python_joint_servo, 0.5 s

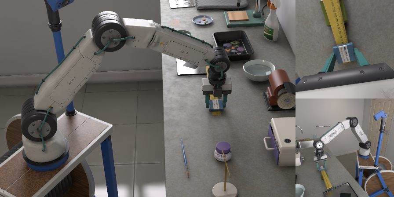R joints -44 37 83 8 59 98, 712 471 23, -6 10 -99, 84 54 0, 56. Camera 1409 -983 1209, -47 66 -58, 84 55 -5
arm.servo_j([-0.774, 0.652, 1.449, 0.134, 1.021, 1.707])
arm.gripper.move(0.056)

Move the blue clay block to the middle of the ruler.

arm.servo_j([-0.775, 0.635, 1.442, 0.132, 1.044, 1.712])
arm.gripper.move(0.053)
